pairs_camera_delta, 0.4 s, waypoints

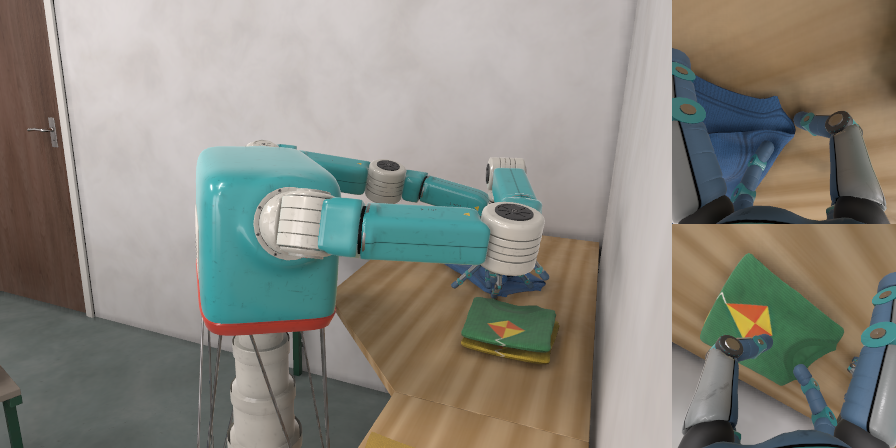R 342 105 1172, 0 96 27, 50 -23 83, 35, tips 0 -24 124, 97 0 108, 0 24 123, -96 0 108. L 396 166 1402, 0 93 38, -1 38 -93, 34, tips 0 23 122, 96 0 108, 0 -25 123, -95 0 109. Base. Camera 564, 0 -96 -28

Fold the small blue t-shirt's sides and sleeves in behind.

R: position x=+1 y=+0 z=+0 grip=+1 index index_x=+0 index_y=+0 index_z=+0 middle middle_x=+0 middle_y=+0 middle_z=+0 ring ring_x=+1 ring_y=+0 ring_z=+0 | L: position x=+0 y=+3 z=+5 rotation rx=+0.3 ry=-0.1 rz=+0.1 grip=-26 thumb thumb_x=+0 thumb_y=-12 thumb_z=-6 index index_x=-5 index_y=+0 index_z=+4 middle middle_x=+0 middle_y=+21 middle_z=-10 ring ring_x=+3 ring_y=+0 ring_z=+2 | base forward=+0 left=+0 turn_left=+0.0
